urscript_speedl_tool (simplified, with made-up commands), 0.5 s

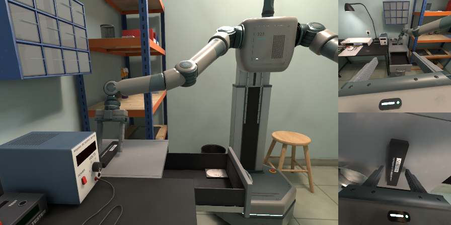R -257 331 721, -3 92 -40, 100 0 -8, 79. L 598 -27 566, -94 32 11, 7 -12 99, 128. Camera 1076, -1 24 97, 100 2 0

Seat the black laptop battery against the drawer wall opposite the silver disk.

right: speedl(in_tool([-0.001, 0.001, 0.003, 0.01, -0.01, 0.00]), a=5)
right: rq_move(178)
left: speedl(in_tool([0.000, 0.000, 0.000, 0.00, 0.00, 0.00]), a=5)
left: rq_move(0)
